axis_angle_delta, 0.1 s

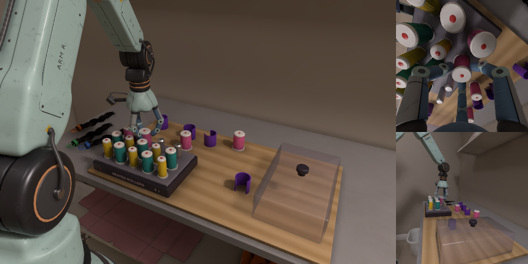R 449 67 111, 0 0 -100, 99 -14 0, 35, tips 0 -26 145, 22 12 145, -21 13 146. Base. Camera -234 -344 578, 81 27 -51, 32 -95 0

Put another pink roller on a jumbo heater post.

position: 0.0 0.0 0.0; gripper: 3.8; thumb: 0.0 -0.2 0.0; index: 0.2 0.1 0.0; middle: -0.2 0.1 0.0
